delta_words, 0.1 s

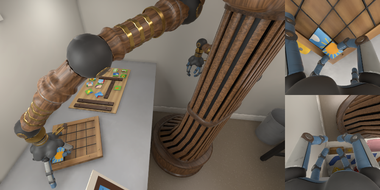R 477 761 1076, 0 100 0, -83 0 -55, 50, tips 0 -35 178, 35 0 179, 0 35 179, -35 0 179. L -428 753 299, 0 100 0, 96 0 29, 45, tips 0 33 163, 136 0 165, 0 -31 163, -136 0 165. Base. Camera 785, 1 70 71, 100 -2 0

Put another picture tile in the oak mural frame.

R right 0 close 1t500500500i500500500m500500500r500500500 L left 1 down 5 tipaway 0 close 3t500499499i500500500m500502499 B500500500
